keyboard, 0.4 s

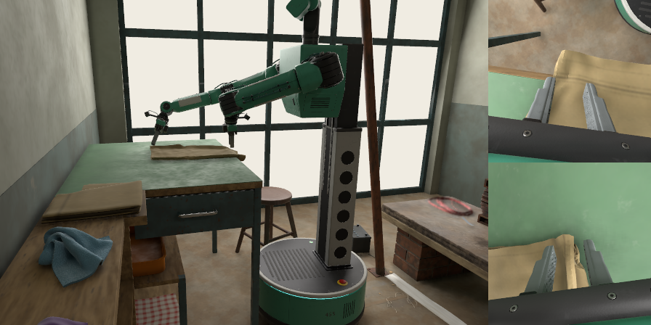R -496 384 1945, -29 85 -43, -26 36 89, 34. L -66 383 1919, 1 98 19, 18 19 -97, 34. Base. Camera 1225, 0 25 97, 100 -1 0

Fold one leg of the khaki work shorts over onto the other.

R> d6 r34 w19 L> d1 r39 s6
